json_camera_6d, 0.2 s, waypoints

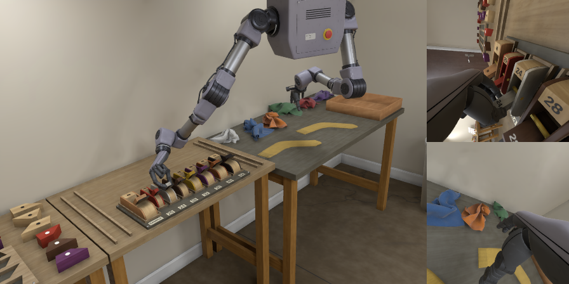R 474 -212 2180, 15 86 49, -9 -48 87, 96, tips 15 -12 123, 26 105 124, 5 106 125, -16 106 122, -40 102 103. L -196 178 1594, 53 82 -21, 73 -32 60, 17, tips 16 -31 124, 22 -64 125, 5 -62 125, -12 -42 56, -28 -40 51. Base. Camera 1698, -6 -92 -39
{"right": {"position": [0.474, -0.212, 2.180], "rotation": [-0.985, 0.174, -0.003, -0.088, -0.481, 0.872], "gripper": 0.096, "thumb": [0.015, -0.012, 0.123], "index": [0.026, 0.105, 0.124], "middle": [0.005, 0.106, 0.125], "ring": [-0.016, 0.106, 0.122], "little": [-0.040, 0.102, 0.103]}, "left": {"position": [-0.196, 0.178, 1.594], "rotation": [-0.422, 0.473, 0.773, 0.733, -0.323, 0.598], "gripper": 0.017, "thumb": [0.016, -0.031, 0.124], "index": [0.022, -0.064, 0.125], "middle": [0.005, -0.062, 0.125], "ring": [-0.012, -0.042, 0.056], "little": [-0.028, -0.040, 0.051]}, "base": [0.000, 0.000, 0.000]}

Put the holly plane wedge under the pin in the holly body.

{"right": {"position": [0.475, -0.212, 2.180], "rotation": [-0.985, 0.175, -0.003, -0.088, -0.480, 0.873], "gripper": 0.096, "thumb": [0.015, -0.012, 0.123], "index": [0.026, 0.105, 0.124], "middle": [0.005, 0.106, 0.125], "ring": [-0.016, 0.106, 0.122], "little": [-0.040, 0.102, 0.103]}, "left": {"position": [-0.197, 0.181, 1.597], "rotation": [-0.424, 0.471, 0.774, 0.737, -0.317, 0.597], "gripper": 0.002, "thumb": [0.024, -0.079, 0.095], "index": [0.020, -0.037, 0.112], "middle": [0.005, -0.036, 0.110], "ring": [-0.012, -0.042, 0.056], "little": [-0.027, -0.040, 0.051]}, "base": [0.000, 0.000, 0.000]}
